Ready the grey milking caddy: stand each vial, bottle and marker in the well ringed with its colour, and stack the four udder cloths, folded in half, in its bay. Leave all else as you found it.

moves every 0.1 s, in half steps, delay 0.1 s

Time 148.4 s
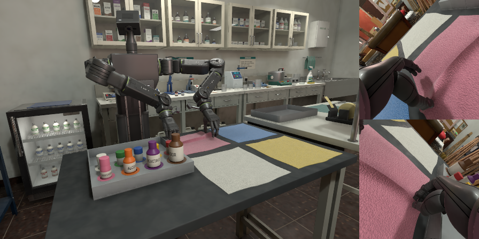C513 R490578465500600499543499410000t515536603i520547605m506547605r492536547l481535543e417498463 L534575486501600498458502591064t513499604i520423605m505423605r492466556l482467550e555497568

hold
hold
L498498499
L501498494
L504498486
L506498481
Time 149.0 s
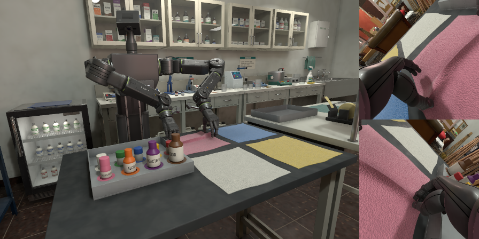C513 R490578465500600499543499410000t515536603i520547605m506547605r492536547l481535543e417498463 L533575487501600498458502591064t513499604i520423605m505423605r492466556l482467550e555497568

L510498478
L510496478
L508492482
L503482488
L501474494e500484496
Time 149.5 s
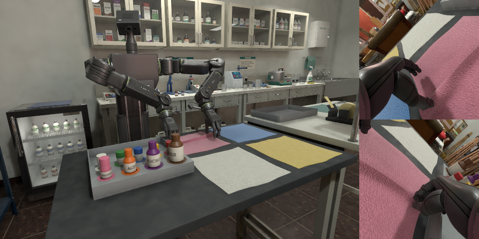C513 R490578465500600499543499410000t515536603i520547605m506547605r492536547l481535543e417498463 L535575482501600498458502591064t513499604i520423605m505423605r492466556l482467550e555497565

L499472497
L497476501
L497484501
hold
hold
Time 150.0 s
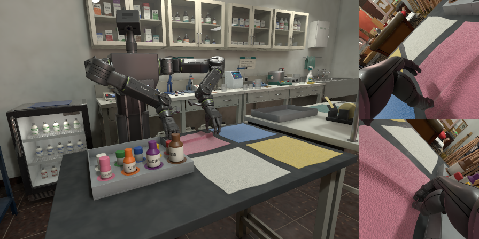C513 R490578465500600499543499410000t515536603i520547605m506547605r492536547l481535543e417498463 L535570482501600498458502591064t513499604i520423605m505423605r492466556l482467550e555494566

hold
L498498504t500495500i500503500m500503500
L498498505t500493500i500505500m500505500
L494500508i500505500m500505500
L493500512t500497500i500501500m500501500
L492502514503500499500t500490500i500504500m500504500r500500499l500500499
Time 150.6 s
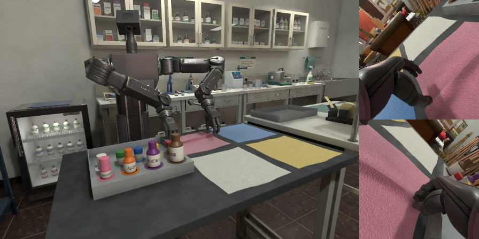C513 R490578465500600499543499410000t515536603i520547605m506547605r492536547l481535543e417498463 L535570483501600498458502591053t513493604i520427605m505427605r492466556l482467550e555494566

L490502517t500499500i500502500m500502500r500501500l501500500
L490508517t500494500i500504500m500504500r500500499l500500499
L490514517t500504500i500499500m500501500r500500501l500500501
L493520512i500499500m500499500
L495522507i500499500m500499500
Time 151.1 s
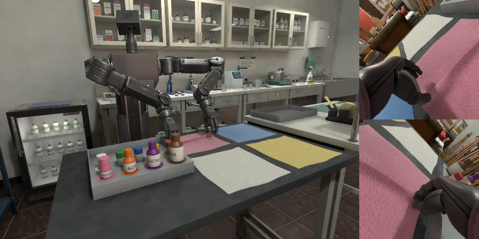C513 R490578465500600499543499410000t515536603i520547605m506547605r492536547l481535543e417498463 L534572486501600499458501591046t513489604i520430605m505430605r492466555l482467550e555495568

L497522503
L497520501502500501500
L497516501r500500499l500500499
L497514501
L499510502
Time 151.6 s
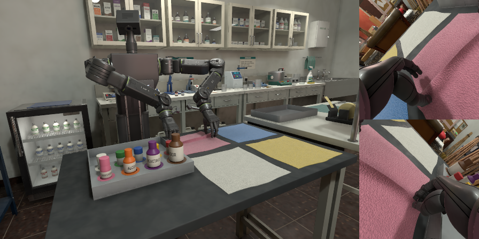C513 R490578465500600499543499410000t515536603i520547605m506547605r492536547l481535543e417498463 L533577486501600500458501591050t513492604i520429605m505429605r492466556l482467550e555497567

L500506500
hold
hold
L497500501
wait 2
L497498501
hold
L497500501
hold
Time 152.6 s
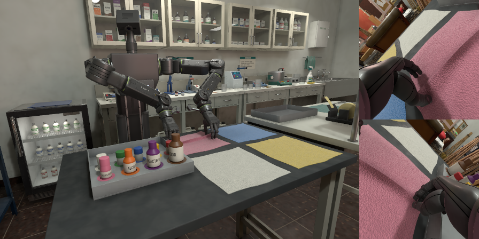C513 R490578465500600499543499410000t515536603i520547605m506547605r492536547l481535543e417498463 L533578486501600500458501591050t513492604i520429605m505429605r492466555l482467550e555498567

L498502499
L498502499
hold
L497502501
hold
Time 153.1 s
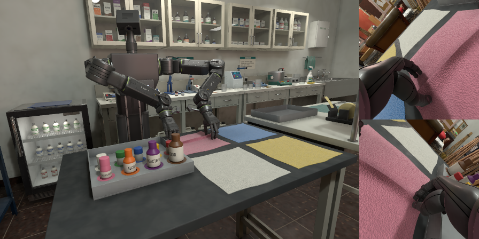C513 R490578465500600499543499410000t515536603i520547605m506547605r492536547l481535543e417498463 L533579486501600500458501591050t513492604i520429605m505429605r492466555l482467550e555498566

L497502501
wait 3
Lt500498500i500502500m500501500
Lt500494500i500505500m500505500
hold
Li500505500m500505500
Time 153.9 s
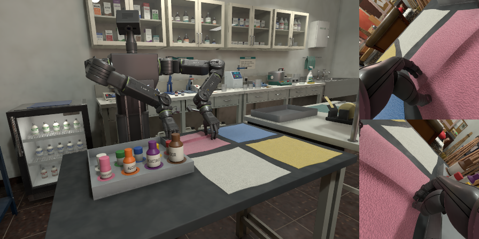C513 R490578465500600499543499410000t515536603i520547605m506547605r492536547l481535543e417498463 L533579486501600500458501591045t513490604i520432605m505431605r492466555l482467550e555498566

L499498502t500495500i500505500m500505500
Li500505500m500505500
Lt500496500i500505500m500505500
Lt500496500i500505500m500505500
Lt500496500i500505500m500505500
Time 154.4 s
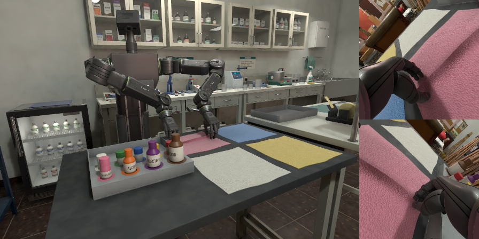C513 R490578465500600499543499410000t515536603i520547605m506547605r492536547l481535543e417498463 L534579486501600500458501591033t513485604i520439605m505438605r492466555l482467550e555498567

Lt500496500i500506500m500505500
Lt500496500i500506500m500505500
Lt499495500i500506500m500505500
Li500506500m500505500
Lt500495500i500506500m500505500
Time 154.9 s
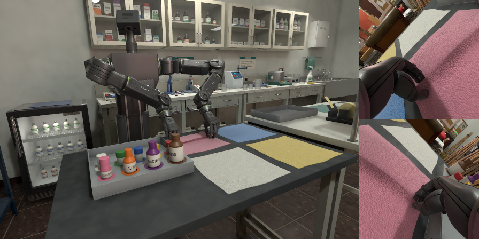C513 R490578465500600499543499410000t515536603i520547605m506547605r492536547l481535543e417498463 L534579486501600500458501591020t513479605i520448606m505446605r492466555l482467550e555498567

Lt500495500i500507500m500505500
Lt500495500i500507500m500505500
Lt500494500i500508499m500505500
Lt500494500i499509498m500505500
Lt500494500i499507498m500505500
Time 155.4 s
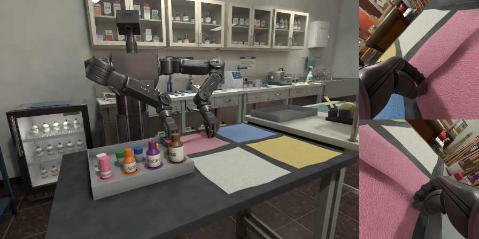C513 R490578465500600499543499410000t515536603i520547605m506547605r492536547l481535543e417498463 L534579486501600500458501591006t512473605i521457606m505453605r492466555l482467550e555498567

L498500499t500493500m500505500
Lt500491499m500506500
Lt500494499
Lt502481494i497508497m499506497
Lt504467485i494514493m498512491r500500498l501500498
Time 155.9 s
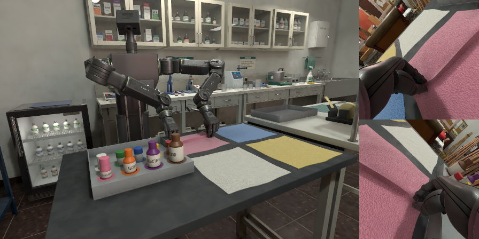C513 R490578465500600499543499410000t515536603i520547605m506547605r492536547l481535543e417498463 L533579486501600500458500591000t512471606i521460605m505459606r492466555l482467550e555498566

Lt506457475i492519490m498517487
Lr500500497
Ll501500498
Lr500500498
Lr500500498l500500498
Lr500500498l500500498
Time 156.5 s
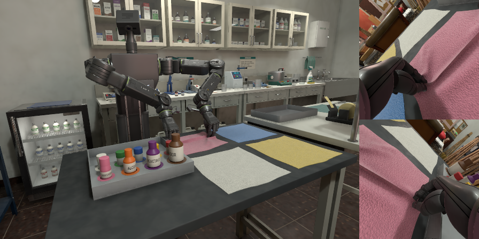C513 R490578465500600499543499410000t515536603i520547605m506547605r492536547l481535543e417498463 L533579486501600500458501591000t513469606i520461605m505460605r492466551l483467546e555498566

Lr500500498
Lr500500498l500500498
Lr500499498
Ll500499499
hold
R497498501 Lr499499499
R497494501 L497494501l500499499
R497488501 L497488501
R497482501 L498480499r500499499
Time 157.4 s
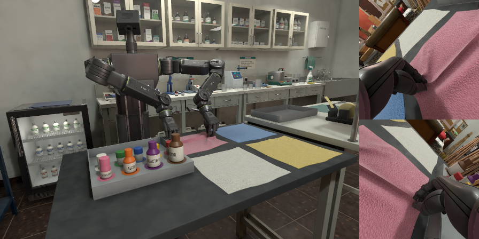C513 R490578465500600499543499410000t515536603i520547605m506547605r492536547l481535543e417498463 L533578486501600500458500591000t513468605i520461605m505460605r491465548l482466543e555498566

R497474501 L497474501l500499500
R497468503 L497466501500498500500
R497460501 L498460499
R497454501500498500500 L498454499
R499450502 L498450499
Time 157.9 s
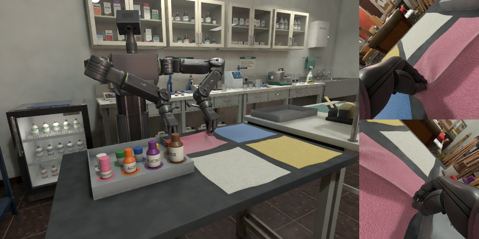C513 R490572465500600499543499410000t515536603i520547605m506547605r492536547l481535543e416495462 L534572486501600500457501590000t513468605i520461605m505460605r492464547l482465543e555496568

R497446501e493464497 L497446501e499488506
R497444503e495464498 L498444499e504478511
R497444503e494462499 L497444501500498500500e501474507
R497446501e492466499 L498444499t506460476e500474509
R497446501e492468499 L498446499e499476508
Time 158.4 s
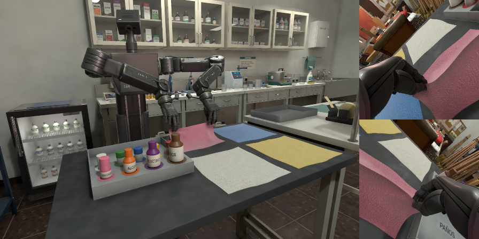C513 R490561465500600499543499410000t515536603i520547605m506547605r492536547l481535543e414488462 L534561486501600500457501590000t512468605i520461605m505460605r492464547l482465543e555492571

R497444501500498500500e493464501 L498446499
R497446503e496452505 L498446499
R497446503e499446508 L498446499
R498446504e496446509 L498444499
R499448502 L497446501498498499500
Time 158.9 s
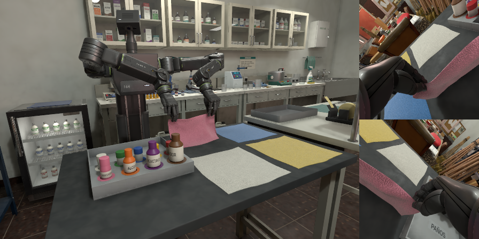C513 R490550465500600499544499410000t515536603i520547605m506547605r492536547l481535543e413479462 L534550486500600500456501590000t512468605i520461605m505460605r492464547l482465543e555487573

R497452501 L497452501
R497458501 L498458499
R497466501 L498466499
R497474501 L498472499
R497482501e498484504 L499480502
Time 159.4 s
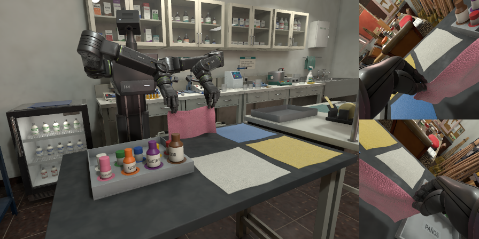C513 R490541465500600499544499410000t515536603i520547605m506547605r492536547l481535543e412472463 L534541485501600499455501589000t513468605i520461605m505460605r492464547l482465543e555484575

R497486501e499480506
Re502486505 L497492501
hold
hold
hold
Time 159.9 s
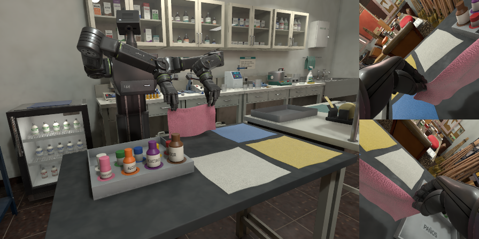C513 R490539465500600499544499410000t515536603i520547605m506547605r492536547l481535543e411469464 L534539485501600499455501589000t513468605i520461605m505460605r492464547l482465543e555484575

hold
hold
hold
hold
hold
